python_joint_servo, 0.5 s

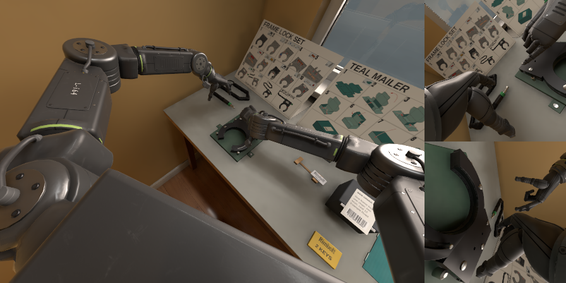R joints 73 14 -102 87 17 -50 30, 592 54 847, 59 -25 -77, 44 90 5, 59, tips 12 -9 103, 13 88 104, 5 37 63, -8 34 56, -18 33 50. L joints 90 44 -110 75 107 -35 -18, 633 221 891, 0 0 -100, -76 65 0, 81, tips 13 11 103, 20 -89 104, 6 -90 105, -9 -33 55, -18 -33 50. Torso joints 712. Base. Camera 118 29 1368, 49 22 -84, 40 -91 0
right.servo_j([1.281, 0.247, -1.786, 1.516, 0.291, -0.869, 0.522])
right.gripper.move(0.059)
right.move_thumb(0.012, -0.009, 0.103)
right.move_index(0.013, 0.088, 0.104)
right.move_middle(0.005, 0.037, 0.063)
right.move_ring(-0.008, 0.034, 0.056)
right.move_little(-0.018, 0.033, 0.050)
left.servo_j([1.579, 0.769, -1.926, 1.306, 1.862, -0.605, -0.306])
left.gripper.move(0.081)
left.move_thumb(0.013, 0.011, 0.103)
left.move_index(0.020, -0.089, 0.104)
left.move_middle(0.006, -0.090, 0.105)
left.move_ring(-0.009, -0.033, 0.055)
left.move_little(-0.018, -0.033, 0.050)
torso.move(0.712)
base.move(0.000, 0.000, 0.000)

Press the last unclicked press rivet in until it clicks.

right.servo_j([1.326, 0.230, -1.800, 1.523, 0.420, -0.827, 0.485])
right.gripper.move(0.037)
right.move_thumb(0.012, 0.008, 0.104)
right.move_index(0.013, 0.074, 0.105)
right.move_middle(0.005, 0.036, 0.062)
left.move_thumb(0.012, 0.011, 0.103)
